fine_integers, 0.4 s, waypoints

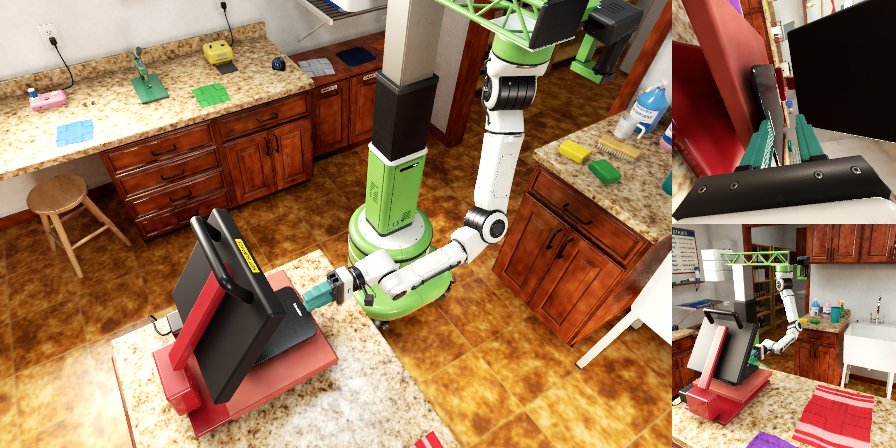R 431 -668 1034, 0 -100 -2, 0 -2 100, 34. Camera 1006 -915 2006, -59 34 -74, 50 87 0
43066,-66789,103392,15899,-30,-23,3356

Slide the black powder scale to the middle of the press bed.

43057,-68959,103355,15893,-9,-18,3393
